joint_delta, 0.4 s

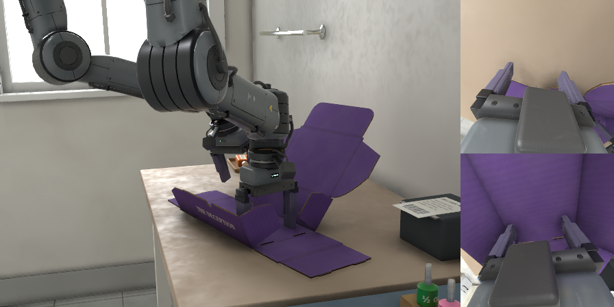R joints -7 9 -24 87 -23 -76 -33, 328 -129 815, 0 0 -100, 99 -17 0, 94. L joints 3 -9 -10 74 15 -60 5, 489 122 839, 29 -6 -96, 16 -98 11, 94. Torso joints 632. Base. Camera -390 -854 1182, 64 74 -21, 75 -66 -3

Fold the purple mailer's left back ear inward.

R506503491478508517501500 L372481545625435565507500 T498 B500500500
